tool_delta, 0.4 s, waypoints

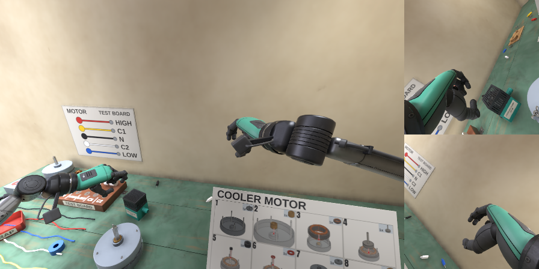R 101 189 393, -16 82 56, -21 -58 79, 43, tips 15 18 124, 24 75 125, 6 75 125, -10 40 66, -21 39 59. L -309 383 430, 21 84 50, -71 48 -52, 17, tips 17 -25 106, 17 -70 107, 6 -44 75, -10 -40 66, -21 -39 60. Base. Camera 1368, 0 37 93, 100 -1 0

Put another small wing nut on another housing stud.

R500500500500500500501t500500500i500500500m500500500r500500499l500500500 L498499501502498500496t501497500i501505500m500500499r500500501l500499500 B500500500
